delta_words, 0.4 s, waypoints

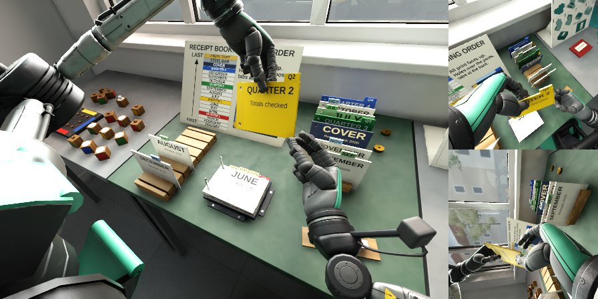R 106 277 289, -48 -44 76, 64 41 65, 19, tips 15 30 124, 24 64 125, 6 64 125, -10 40 66, -21 39 60. L 57 207 385, 10 80 -59, -64 -40 -66, 0, tips 15 -40 124, 24 -52 126, 6 -53 125, -10 -42 56, -22 -42 51. Base. Head 38 36. Camera 1239, -8 70 71, 99 12 0

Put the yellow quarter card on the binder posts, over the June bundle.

R left 14 up 10 away 21 tipnear 1 cw 1 close 12t501511498i499494498m500495498r500500498l500501497 L right 0 open 1t503478491i497512495m499509496r500500500l500500500 B500500500
